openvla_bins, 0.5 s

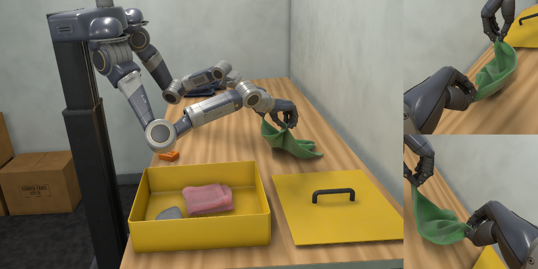R 294 -34 1319, 36 77 52, 75 -57 34, 0, tips 16 41 123, 20 55 125, 4 53 124, -12 50 122, -28 52 110. L 240 -83 1495, 32 91 26, -87 17 47, 0, tips 15 -47 121, 21 -54 125, 4 -52 124, -13 -50 122, -27 -52 109. Base. Camera 639, -8 -92 -38

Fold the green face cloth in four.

108 100 118 122 86 113 0 128 128 128 128 128 128 128 128 128 128 128 128 128 127 128 124 96 129 128 124 129 1 128 128 128 128 128 128 128 128 128 128 128 128 128 128 128 128 128 128
